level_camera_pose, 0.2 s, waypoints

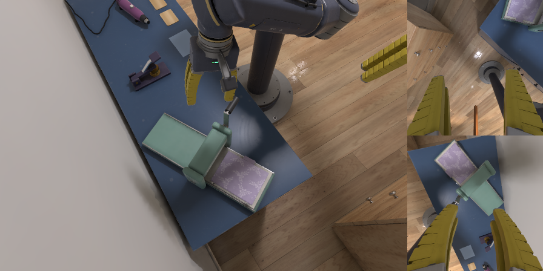R -25 512 311, -13 97 -18, -97 -16 -16, 71. L 382 457 298, 0 100 0, -97 0 25, 110. Camera 816, -7 93 37, 100 7 0
R494628328487597482403484484071 L595614324500600500403500525110

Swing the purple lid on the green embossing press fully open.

R500634324483596478405477477058 L596614324
